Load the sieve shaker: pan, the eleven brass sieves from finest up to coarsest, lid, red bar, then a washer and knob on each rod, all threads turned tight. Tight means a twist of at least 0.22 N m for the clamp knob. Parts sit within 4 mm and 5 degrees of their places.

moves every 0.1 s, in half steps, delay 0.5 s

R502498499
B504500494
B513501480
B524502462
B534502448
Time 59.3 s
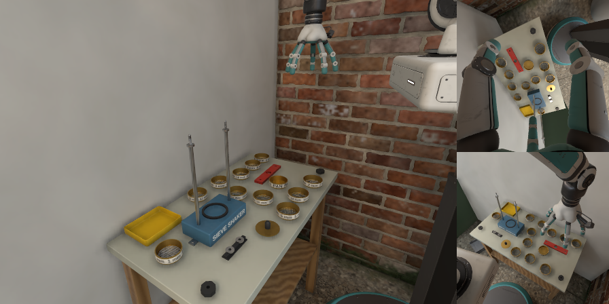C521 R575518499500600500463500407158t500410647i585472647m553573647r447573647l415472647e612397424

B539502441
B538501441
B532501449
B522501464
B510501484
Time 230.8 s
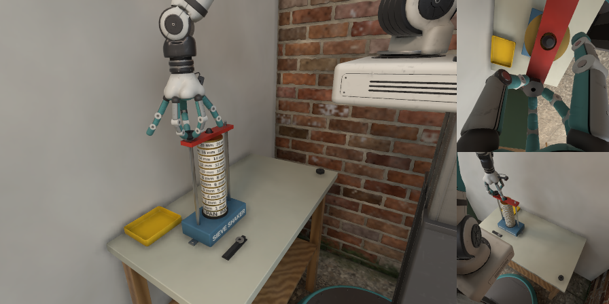C521 R472548413500600500510500400030t500476646i593470643m514519646r486518645l404469643e546414412

R504496499500608500500
R504496496500608500500
R504496496500608500500
R503496497500608500500
R503498497499608501500
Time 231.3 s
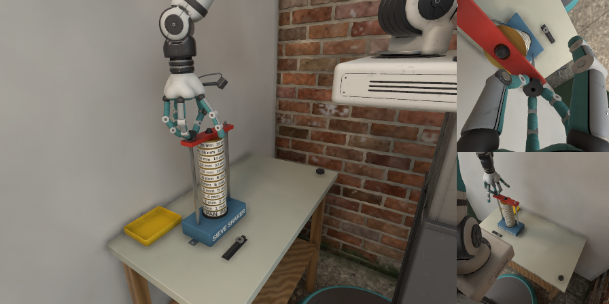C521 R472548413500600500422500437030t500476646i590471645m514519646r486518645l405469643e546414412

R503498497499608501500t500514493m494490495r509491494
R503496497500608500500
R500496497500608500500
R500498497500608500500
R501498499499608501500
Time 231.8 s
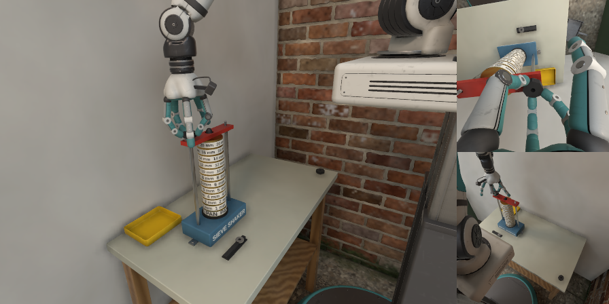C521 R472548413500600500405500531030t500477646i589471645m513519646r485518646l405469643e546415412

R501498499499608501500t500512493
R501498499500608500500
R501498499500608500500t500512494m492490494
R501496499500608500500
R501496499500608500500t500513493m491489493
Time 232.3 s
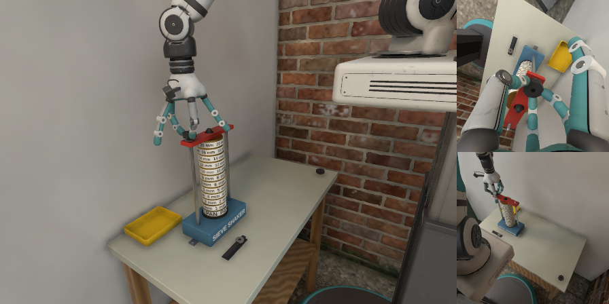C521 R472548413500600500475500597031t500478645i589471645m514520646r486519646l405469643e546415412

R501498499501608501500t500509496m494493496r505493496l497499498
R501498499500608503500t500502499m498498499r501498499l499500500
R503496500499588501500t500499500m500501500r499500500
R503498500500510500500r499500500
R503498500500434500500t500499500m500501500r499501500
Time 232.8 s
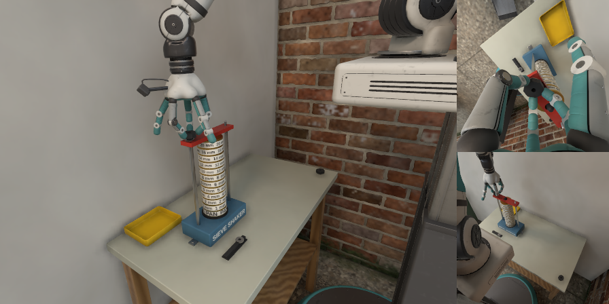C521 R472548413501600500567499574031t500478645i589471645m514519646r487520646l405469643e546415412

R503498500500398500500l501500500
R501498501500392500500t500498500i504499498m502501500r499503500l497499498
R501498501500392500500l498499499
R503498500499392501500m501500499r499501500l499500500
R504498501499392501500i502499499l499500500
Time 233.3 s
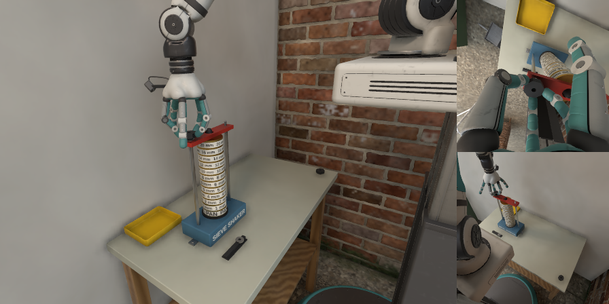C521 R472548413500600500588500548035t500475646i589471645m515522647r485520646l405469643e546415412

R504496501500392500500l499500499
R503498500500392500500i504498498l496499497
R503498500500392500500t500499500i511496493l491497493
R503498500500392500500t500498500i513496492l491497493
R503498500500392500500i512496492r500501500l492497494
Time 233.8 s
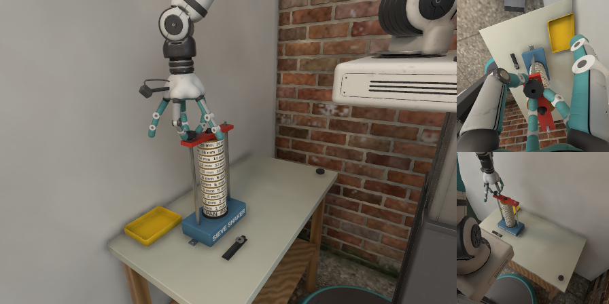C521 R472548413500600500507500600039t500474646i593470643m517523646r484523646l403469642e546415412

R503498500500392500500t500499501i508497494m500501501l488496490
R504498501500392500500i505498495l490496492
R504498501500394500500
R503498500500394500500t500499500i504499496
R503498500500392500500i502499498l496499496
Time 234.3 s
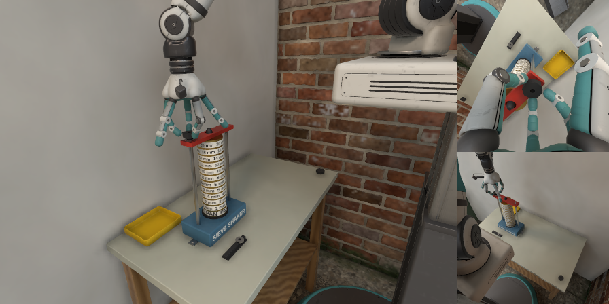C521 R472548413500600500420500560040t500472646i606466635m517523646r484523646l400468640e546415412

R503498500500392500500i505498495l496499497
R503498500500392500500
R503496500500392500500l497499497
R503496500500392500500i503500498
R504498501500392500500
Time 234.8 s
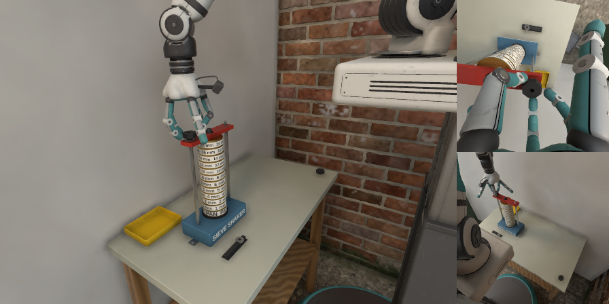C521 R472548413500600500406500466042t500471647i608465634m517524647r483524646l390464632e546415412

R504498501500392500500i504499496
R503498500500392500500
R501498501500394500500
R503498500500394500500
R504498501499392501500t500501500m499498500
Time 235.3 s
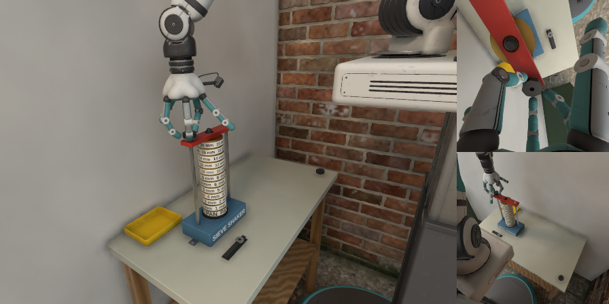C521 R472548413500600500477500403042t500471647i610464632m517524647r483524646l387463629e546415412

R504498501499392501500t500505500m497496500r502497501
R504498501500394500500m497495500
R503498500500424500500t500505500r502496500
R503498500500466500500t500503499i500500501m498497499r501497499
Rt500509496i496501504m495493496r504494496l504501503
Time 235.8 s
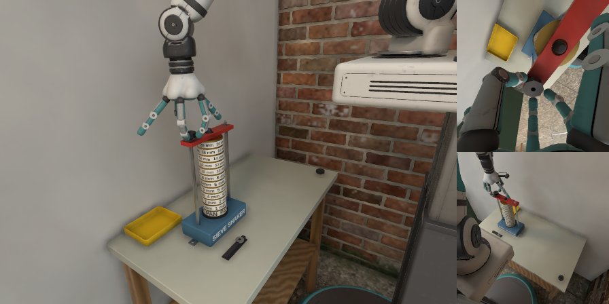C521 R472548413500600500569500428042t500471647i613463629m517524647r483524646l387463629e546415412

Rt500511494i494502505m494490494r506492495l506502505
Rt500508496i493502507m496493496r504495497l506502505
R503496500i492503506l506502505
R503496500500514500500t500510495i495502504m495491496r505494497l506502505
R503496500500552500500t500514493i494502504m493489494r507492495l506502505
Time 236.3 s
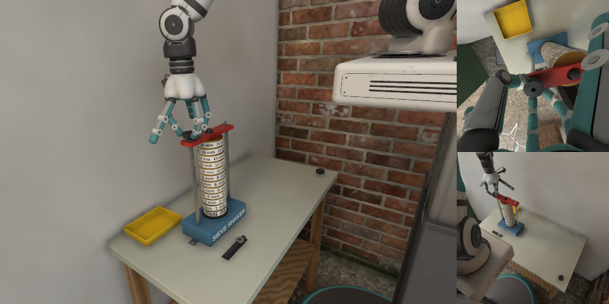C521 R472548413500600500597500474033t500475647i613463629m514520647r485520646l388464630e546415412

R503496500500588500500i494502504m492489494r506491495l506502504
R503496500500606500500t500515492m490488493r506490495l506502504
R504496501501608501500t500518490i495501503m488487491r507488493l506502504
R504496501501608501500t500520489i496501502m487485490r508487493l507502504
R504496499500608500500i496501502
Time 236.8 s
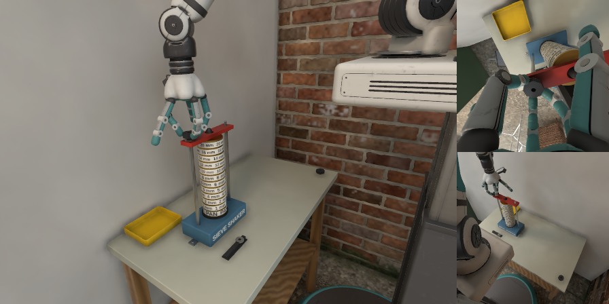C521 R472548413500600500591500458031t500476646i602467638m515519646r487519646l397466637e546415412

R504496499500608500500t500519489m489486491r509488493
R504496499500608500500i497501502r509489493l503501501
R504496499500608500500
R504496499500608500500t500519490i497501501l503501501
R504496499500608500500i499500500
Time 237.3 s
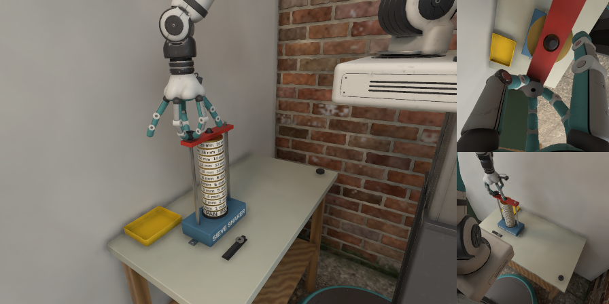C521 R472548413500600500516500401030t500476646i594469643m514518646r486518645l406469643e546415412

R504496499500608500500
R504496499500608500500i499501500m490487492
R504496496500608500500
R504496496499608501500
R503496497499608501500
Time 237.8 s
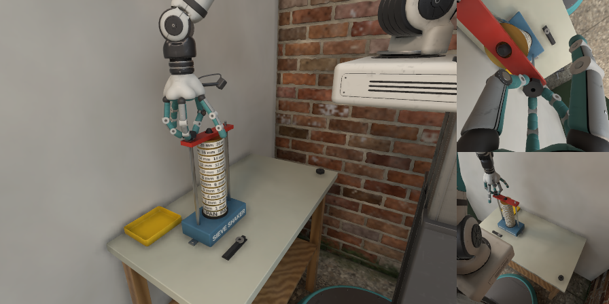C521 R472548413500600500426500433030t500476646i590470645m514518646r486518646l410471645e546415412

R503496497500608500500
R503496497500608500500
R501496496500600500500t500517491r510489493
R500496497500582500500t500516491
R501496499500566500500
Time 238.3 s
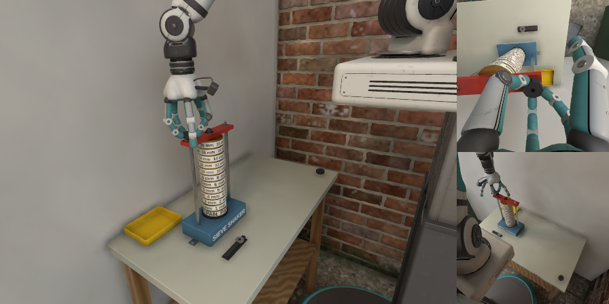C521 R472548413500600500403500526030t500477646i589471645m513519646r486519646l411471645e546415412

R501496499499558501500r509488493
R501496499499558501500r508488493
R501496499500560500500
R501496499500560500500t500515492m487488491
R501496499500558500500
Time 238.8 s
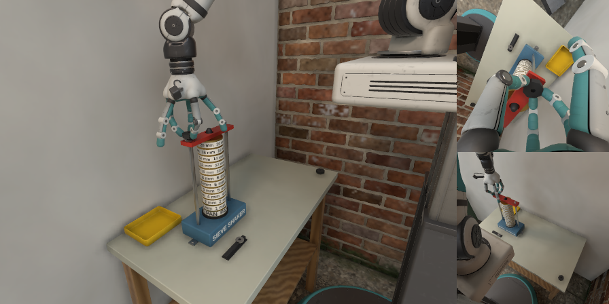C521 R472548413501600500453500588030t500478646i589471645m514519646r487520646l411471645e546415412

R501496499500558503500m485489491r505485493
R501496499500560503500
R501496499500560500500
R501496499500560500500m483491491r503484493
R503496500500560500500
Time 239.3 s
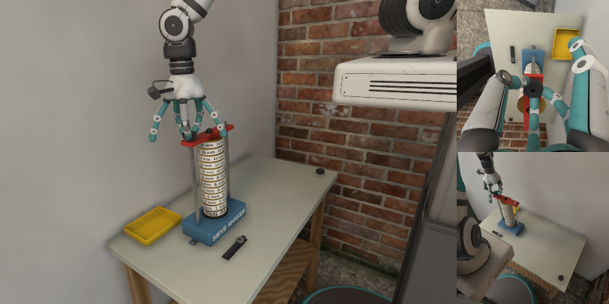C521 R472548413501600500505500600030t500478645i589471645m516517646r489521646l411471645e546415412

R504496499500560500500
R504496499500552500500t501514492m481492491r502483493
R503496500500530500500t501514492m478493490
R503498500500500500500
Rt501514492m477494490r501483493
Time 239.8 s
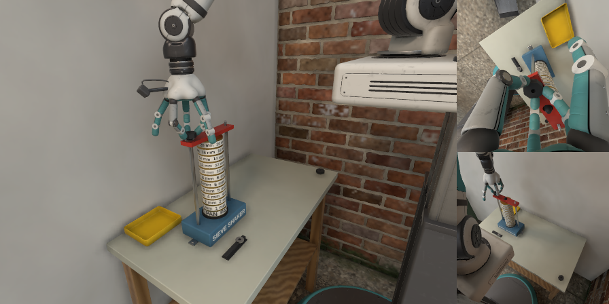C521 R472548413500600500555500583030t500478645i589471645m517516646r489522646l411471645e546415412

hold
Rt501514493m477494490
Rt501514493m477494490r503483493
Rt501513493m478493490r505484493
Rt501506497m491495496r502492497
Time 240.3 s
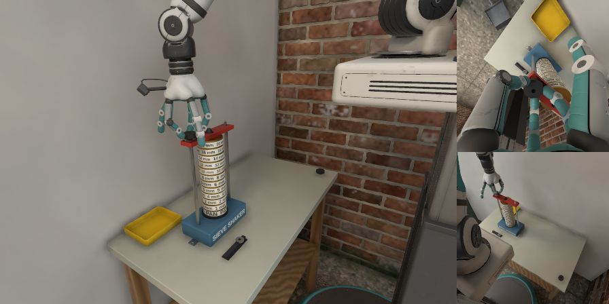C521 R472548413501600500569499572031t500478645i589471645m518516646r488521646l411471645e546415412

R506498500499502501500t500500499m500499500r500499500
R506498500499500501500t500499500m500501500r499500500
Rr499500500
R503498500500498500500t500499500m499502500r499501500
Rm499502500r498501500
R503498500500498500500t500497500m500504500r497503500
Rm500504499
R504490501501498501500r499501500
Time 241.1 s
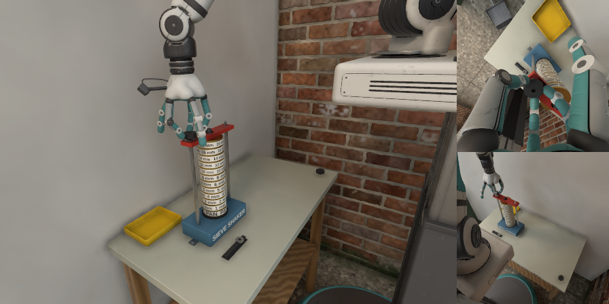C521 R472548413500600500569500573034t500476645i589471645m520517647r488522646l411471645e546415412

R504478501i502499499l498500499
R510470498499496501500t500498500i511496494m499502500r499499500l489497494
R520472494500492500500t500498501i518494489m497503500r498499500l482494489
R535482490500484500500t500501501i521493486m496499500r500496500l479493486
R548498483500476500500t500502499i514495490m497499499r500497499
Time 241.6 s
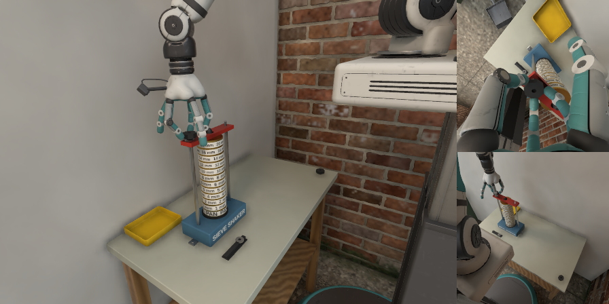C521 R472548413500600500568500574040t500474646i589471645m520521647r485525646l411471645e546414412

R555512478500470500500t500510495i503499497m494493496r505492496l497499498
R556524477500468500500t500501500i503499497m499499500r501499500l497499497
R554534477499466499500t500502500i501500499m499499500r501498500l499500499
R548540477499462499500t500506498i501500499m496495498r504495498l501501501
R541546478500462500500t500498502i504499496m501501502r499501502l498499498
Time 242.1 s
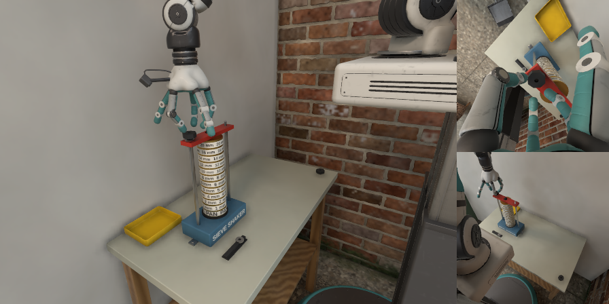C521 R477543411500600500561500580040t500473646i608465633m517523646r484523646l392465633e552410411

R535552481500462500500t500502500i503499497m499498500r501498500l498499498
R532558484500462500500t500494503i503499498m502503502r497504502l496499496
R530562487500462500500l497499497
R524566493499462501500i504499496
R521568496499462501500i503499497l497499497
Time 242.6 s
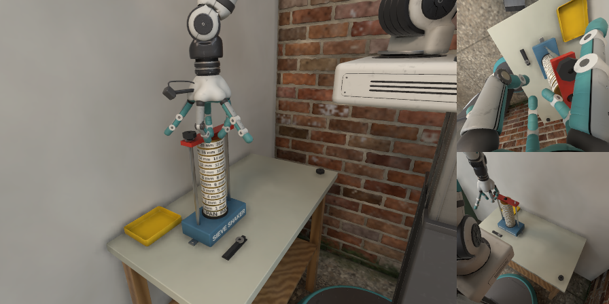C521 R490551405500600500532500595026t500480643i608465633m513518644r488517644l391465632e553409408

R518570498500464500500
R516572501500464500500
R513574504500462500500
R511572506499462501500
R511572506499462501500
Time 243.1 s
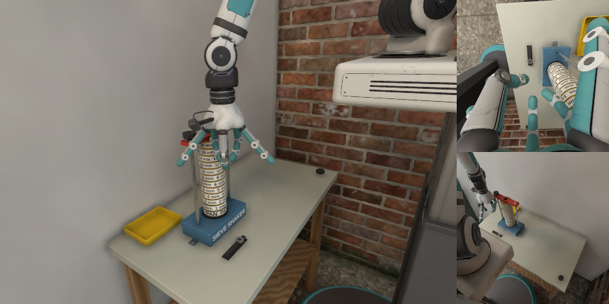C521 R497568401500600500497500600034t500475646i611464631m515520646r485520646l389464631e544417406

R513574507500462500500
R510574507501462501500
R510576507500462503500
R510574507499464501500
R511574508500464500500
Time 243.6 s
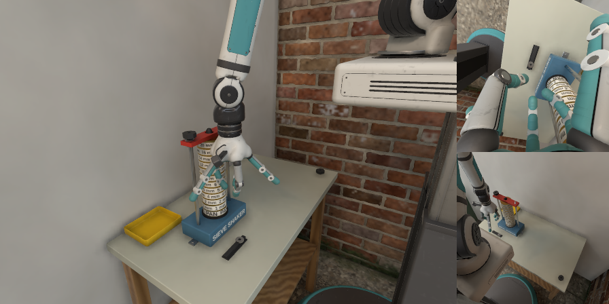C521 R500588402500600499463501593035t500474647i612464630m515520646r485521646l389464631e532431405

R510570507500466500500
R509562506500470500500
R507548504500480500500
R504532501499490501500
R503518500
